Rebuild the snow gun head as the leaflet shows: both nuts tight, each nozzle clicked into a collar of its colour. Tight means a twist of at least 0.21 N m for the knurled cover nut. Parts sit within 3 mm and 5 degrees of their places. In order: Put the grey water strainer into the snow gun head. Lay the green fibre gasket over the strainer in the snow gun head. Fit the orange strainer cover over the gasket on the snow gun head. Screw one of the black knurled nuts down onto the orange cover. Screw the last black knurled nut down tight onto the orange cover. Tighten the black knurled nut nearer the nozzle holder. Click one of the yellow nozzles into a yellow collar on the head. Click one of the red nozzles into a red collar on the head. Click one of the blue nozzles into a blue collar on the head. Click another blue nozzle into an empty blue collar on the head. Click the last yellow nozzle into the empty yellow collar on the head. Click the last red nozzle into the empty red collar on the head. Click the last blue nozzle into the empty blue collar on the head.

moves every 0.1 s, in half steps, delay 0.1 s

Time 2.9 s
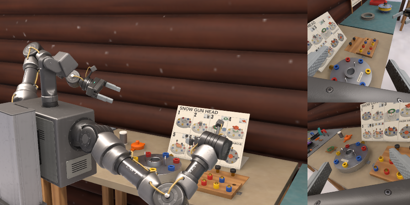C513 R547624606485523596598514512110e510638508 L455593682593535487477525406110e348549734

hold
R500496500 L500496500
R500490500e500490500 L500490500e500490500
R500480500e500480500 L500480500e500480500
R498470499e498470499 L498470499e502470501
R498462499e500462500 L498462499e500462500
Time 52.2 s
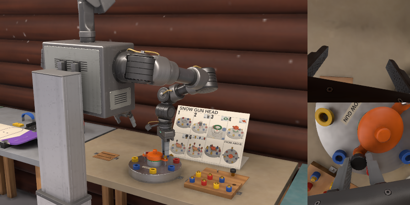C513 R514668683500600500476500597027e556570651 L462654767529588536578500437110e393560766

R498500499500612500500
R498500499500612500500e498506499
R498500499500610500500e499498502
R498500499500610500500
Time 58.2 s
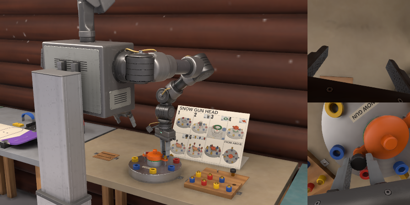C513 R514668683501600500442500581028e551556660 L462654766529588536578500437110e393560766

hold
hold
R499500502502500501490
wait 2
R499500502500544500500
R499500502500586500500
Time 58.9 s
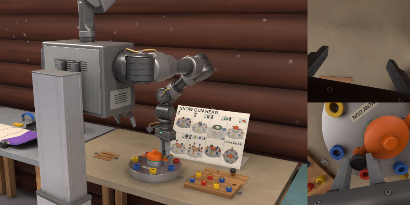C513 R514668683501600500443500582027e551556660 L462654766529588536578500437110e393560766

R499500502502610501500
R500500500502612501500
R500500500500612500500
R500500500500610500500
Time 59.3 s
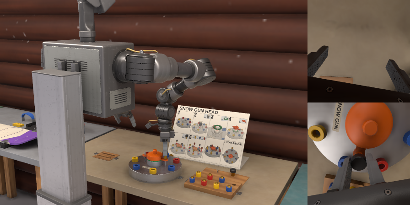C513 R514668683500600499515500599027e553561657 L462654767529588536578500437110e393560766

R498500499500610500500
R498500499500610500500
R498500499500610500500
R498500499500610500500e505518489
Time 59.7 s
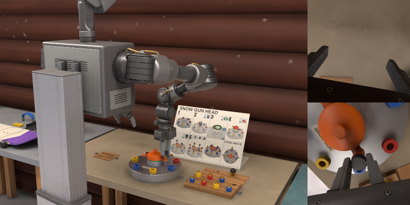C513 R514668684500600499580500560027e555566653 L462654767529588536578500437110e393560766

R498500499500610500500
R498500499500612500500
R498500499500610500500
R497500498500610500500
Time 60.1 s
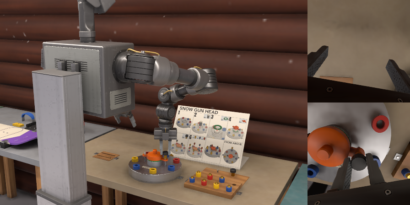C513 R514668684499600499599501485027e556571651 L462654767529588536578500437110e393560766

R497500498500610500500
R497500498500610500500e497504500
R496500499500610500500e498498503
R496500499500610500500
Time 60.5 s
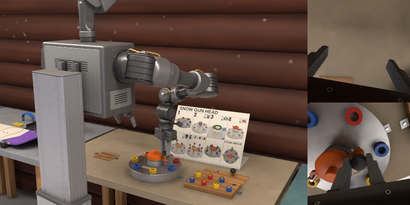C513 R514668684499600500560501420027e557574648 L462654767529588536578500437110e393560766

R496500499500610500500e498498503
R496500499500610500500
R496500499500610500500e499500502
R496500499500612500500e499496504
